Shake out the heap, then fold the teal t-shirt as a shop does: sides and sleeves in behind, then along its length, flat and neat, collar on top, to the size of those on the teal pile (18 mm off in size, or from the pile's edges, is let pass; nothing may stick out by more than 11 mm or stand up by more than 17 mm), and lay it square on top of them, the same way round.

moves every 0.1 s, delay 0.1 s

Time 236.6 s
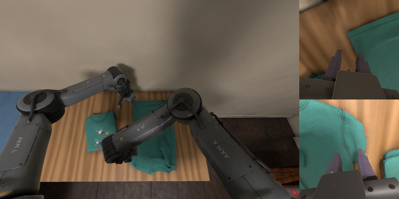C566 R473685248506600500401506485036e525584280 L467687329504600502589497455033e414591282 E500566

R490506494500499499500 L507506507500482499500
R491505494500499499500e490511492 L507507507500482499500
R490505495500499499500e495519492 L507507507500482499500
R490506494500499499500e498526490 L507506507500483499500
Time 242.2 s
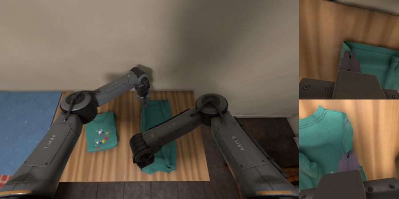C566 R492686245489599500401489499003e560598284 L491691334499600505600501501002e442595284 E500566

R518507500499504507500 L512505499
R518508500499504507500 L512506499501500501500
R518508500499503507500 L512505500501500502500
R517508499499503507500 L512505500
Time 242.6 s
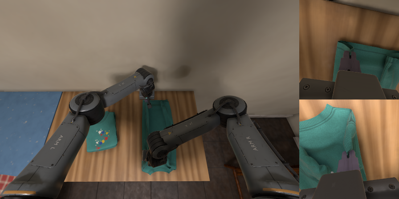C566 R500689245479598500402479505003e579601281 L496693334497600507600503501002e450596283 E500566

R516509500499503507500 L511506501
R514511500499503507500 L510507500
R513511500499502507500e538502482 L509508500
R513511500499502507500e536500482 L509508500500500501500
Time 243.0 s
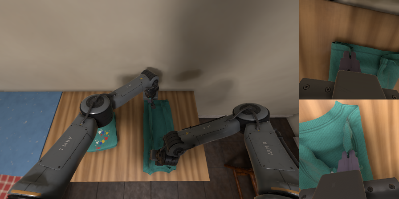C566 R507693245469595499405469510003e597603274 L501696334497600507600503501002e457598281 E500566

R513511500499502508500 L509507500
R513510500500502507500 L509507500
R508506500500502504500 L505504500
L501501500
